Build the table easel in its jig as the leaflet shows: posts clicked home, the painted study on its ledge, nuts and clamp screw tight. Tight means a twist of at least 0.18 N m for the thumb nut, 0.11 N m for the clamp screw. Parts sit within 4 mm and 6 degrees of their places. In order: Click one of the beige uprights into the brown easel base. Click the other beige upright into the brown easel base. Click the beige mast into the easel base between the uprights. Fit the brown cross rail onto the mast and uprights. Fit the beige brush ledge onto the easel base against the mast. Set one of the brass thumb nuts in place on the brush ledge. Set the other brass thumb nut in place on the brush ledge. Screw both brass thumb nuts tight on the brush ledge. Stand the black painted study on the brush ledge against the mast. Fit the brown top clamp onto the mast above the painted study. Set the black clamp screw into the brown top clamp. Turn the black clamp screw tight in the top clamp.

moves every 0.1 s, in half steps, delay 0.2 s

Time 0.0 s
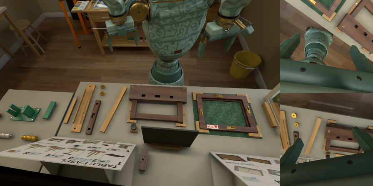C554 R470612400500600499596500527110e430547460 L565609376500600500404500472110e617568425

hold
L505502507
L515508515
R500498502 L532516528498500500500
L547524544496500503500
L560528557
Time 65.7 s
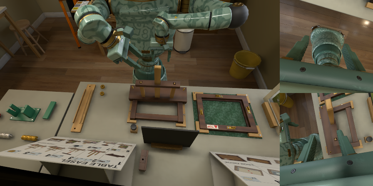C554 R488601360559581508488518402046e431597410 L515650412498600494400499508074e586587404

R492498502500500498500 L494498501 B500466500
R492498502 B501456500
B501448500
B501442500
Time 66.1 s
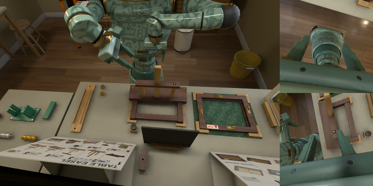C554 R475601362559580508488518402046e418597412 L502650413498600494400499508074e573587405

R498500502 B500439500
B501437500
B501439500
B501444500
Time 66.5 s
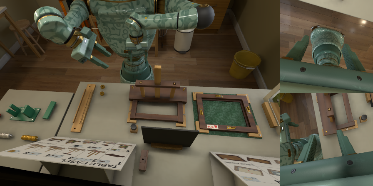C554 R453601364559580508489518402046e399597414 L480650416498600494400499508074e555587407

B500450500
B500458500
B500469499
B500481499
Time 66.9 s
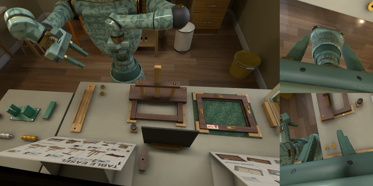C554 R430601366559580508489518402046e376597416 L457650418499600494400499508074e531587410

hold
hold
hold
hold
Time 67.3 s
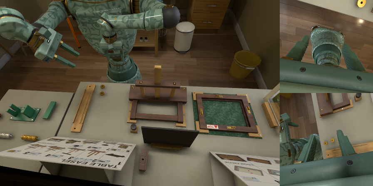C554 R423601367559580508488518402046e366598417 L450650419499600494400499508074e522587411

hold
hold
hold
hold
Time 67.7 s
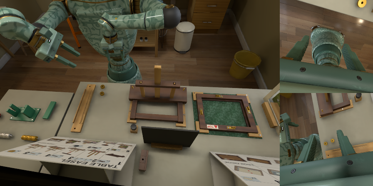C554 R424601367559580508488518402046e367597417 L451650419499600494400499508074e522587410

hold
L498500500
L491502496498500500500
L477508488
L457514478495502503500
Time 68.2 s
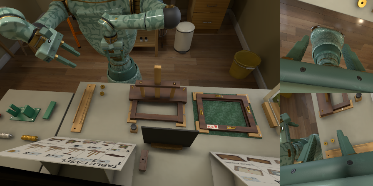C554 R424601367559580508488518402046e367597417 L451650419499600494400499508074e522587410

L440520467493502505500
L429522461491502506500
L425522460491500504500
L421520463490500502500
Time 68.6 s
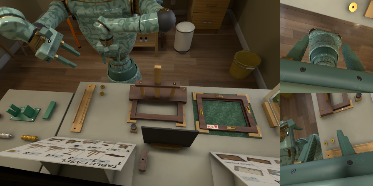C554 R424601367559580508488518402046e367597417 L443653414497600491400498509074e515589407

L421520463492502502500e426524486
L419518463492502502500e425524491
L417518462490500500500e417524494
L417516462489500498500
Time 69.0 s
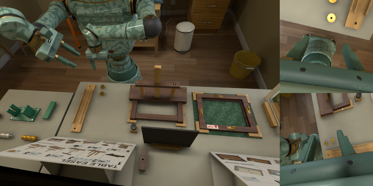C554 R424601367559580508488518402046e367597417 L425658405496599485401497510074e496594403

L424516464491500498500
L442510473494500499500
L462506483
L480502492496502501500
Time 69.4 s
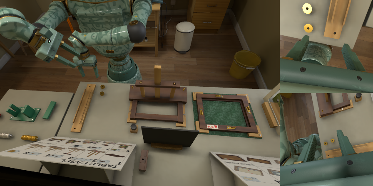C554 R424601367559580508488518402046e367598417 L411661398498598480401500510074e483597403

hold
hold
hold
hold
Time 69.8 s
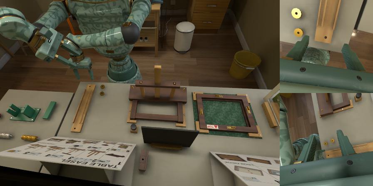C554 R424601367559580508488518402046e367598417 L405662395498597478401500511074e478598404

L503512495500498500500
L504526491500496500500
L505544485
L505556483500498500500
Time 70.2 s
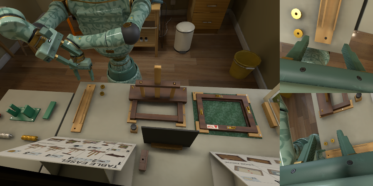C554 R424601367559580508488518402046e367598417 L406664395498597478400500510074e478599404

L503560483500498500500
L502554487
L500540492
L499526496
